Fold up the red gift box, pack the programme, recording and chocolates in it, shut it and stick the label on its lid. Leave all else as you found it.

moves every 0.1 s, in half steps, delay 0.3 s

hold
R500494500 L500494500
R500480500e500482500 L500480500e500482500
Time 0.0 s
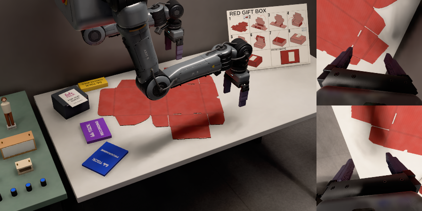C536 R576734576500600500456500590094e496686533 L518730663500600500456500590094e432688637

R500466500e500464500 L500466500e500464500
R501460501e500456500 L501460501e500456500
R500466500e500460500 L500466500e500460500
R500478500e500474500 L499478499e500474500
hold
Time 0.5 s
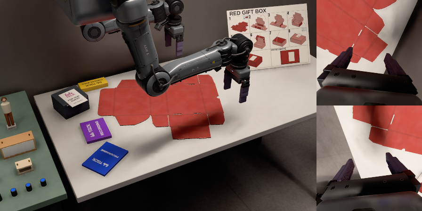C536 R576728576500600500456500590094e496682533 L518724663500600500456500590094e432684637

hold
hold
R500498500 L501498501
hold
B503500499
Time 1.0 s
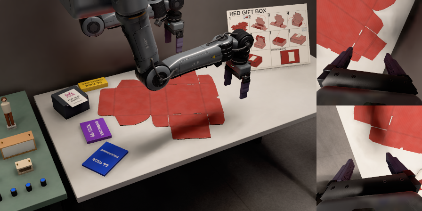C536 R576724576500600500456500590094e496676533 L518721662500600500456500590094e432678637

B513499497
B528498494
B542497491
B551496488
B555496487
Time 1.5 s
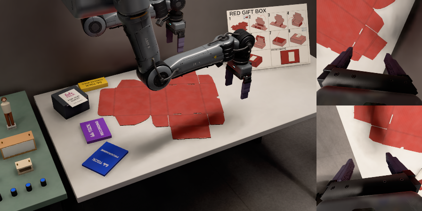C536 R578725576500600500456500590094e498676534 L521721663500600500456500590094e434678638

B552496488
B544497490
B532498493
B517499496
hold
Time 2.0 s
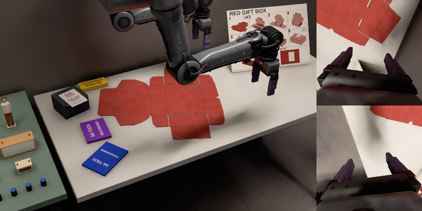C536 R606724581500600500460500592094e522676541 L553720670500600500460500592094e462678648

hold
hold
hold
hold
hold
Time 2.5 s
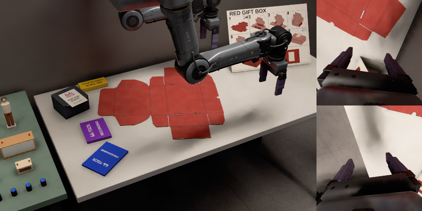C536 R611724581500600500461500592094e530676543 L559721671500600500461500592094e472678652

hold
R460520512503498497460 L460522479499500496460
R418538525509498495460 L420544458498498491460
R391550527510498496460 L394554450499498490460
R402546528509496495500 L404550452498498489460
